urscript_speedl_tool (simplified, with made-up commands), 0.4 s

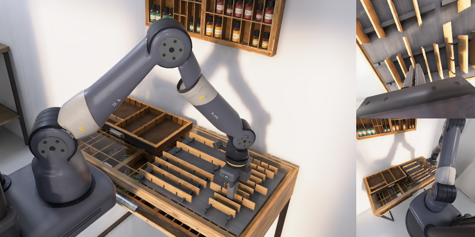R 187 746 805, 0 100 0, 60 0 80, 3. Base. Camera 780, 1 51 86, 100 -3 0

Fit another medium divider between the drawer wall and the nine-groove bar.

speedl(in_tool([0.065, 0.015, -0.073, 0.00, 0.00, 0.00]), a=5)
rq_move(254)
set_base([0.000, 0.000, 0.000])
